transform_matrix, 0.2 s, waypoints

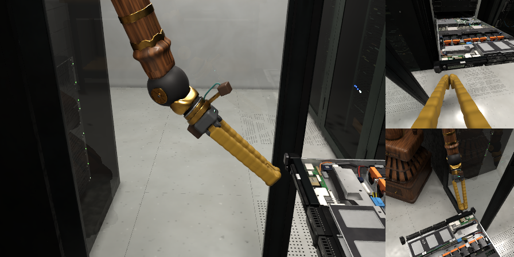R 538 810 728, 61 45 -64, 66 -75 10, 0. Camera 957 196 1190, -68 60 -43, 66 75 -1
matrix: 0.439 0.656 0.614 0.538 0.482 -0.749 0.455 0.810 0.758 0.097 -0.645 0.728; gripper: 0.000

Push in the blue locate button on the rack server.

matrix: 0.439 0.655 0.615 0.541 0.482 -0.749 0.455 0.814 0.758 0.097 -0.645 0.727
